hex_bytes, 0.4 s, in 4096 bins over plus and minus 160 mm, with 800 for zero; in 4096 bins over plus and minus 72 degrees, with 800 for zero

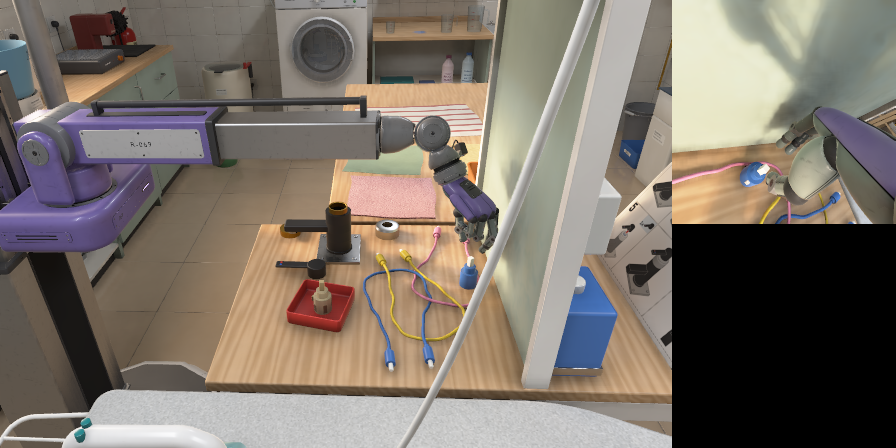R 263 558 864, 0 100 1, 70 1 -71, 34, tips 15 23 122, 23 72 123, 6 72 123, -9 31 78, -18 32 70. Base. Camera 670, -1 51 86, 100 3 0

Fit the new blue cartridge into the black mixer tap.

7FE80887F7FB7FB800A0E800800800800800800800800800800800800800800800800800800
